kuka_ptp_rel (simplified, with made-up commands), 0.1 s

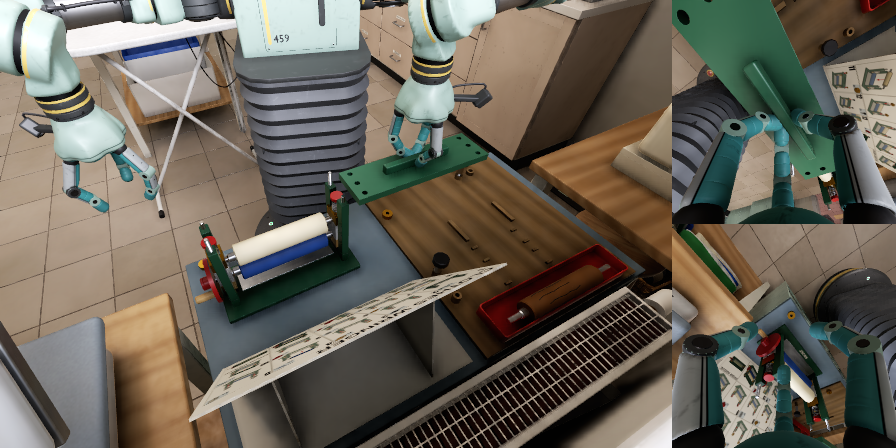R joints 97 58 -88 105 -125 120 53, 469 -330 979, -1 0 -100, -69 73 1, 67, tips 0 -42 147, 36 20 146, -36 21 147. L joints 106 41 -101 114 -111 102 58, 448 181 974, 0 0 -100, 95 32 0, 7, tips 0 17 145, 5 -7 142, -6 -7 142. Torso joints 332. Base. Camera 938 -23 1369, -66 7 -75, 13 99 -2

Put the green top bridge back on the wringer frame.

R: GRIP(67.0)
L: PTP_REL {A1 -0.10, A2 -4.24, A3 0.83, A4 -2.87, A5 0.46, A6 0.37, A7 1.26}
L: GRIP(20.2)
L: SET_index({index_x 1.0, index_y 0.6, index_z 0.6})
